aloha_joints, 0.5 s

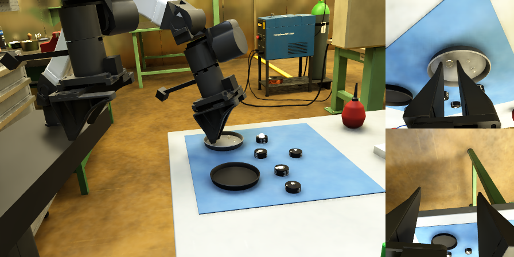R joints 48 20 83 75 92 51, 272 -29 113, 6 0 -100, 6 100 0, 75. L joints 23 38 77 44 90 0, 499 117 19, 32 -14 -94, 38 92 0, 18. Camera 522 -579 312, -9 93 -36, 99 7 -7
[0.395, 0.670, 1.346, 0.766, 1.571, 0.003, 0.24, 0.829, 0.348, 1.451, 1.306, 1.613, 0.888, 1.00]

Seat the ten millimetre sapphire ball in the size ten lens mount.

[0.395, 0.674, 1.346, 0.766, 1.570, 0.004, 0.15, 0.829, 0.348, 1.451, 1.306, 1.613, 0.888, 1.00]
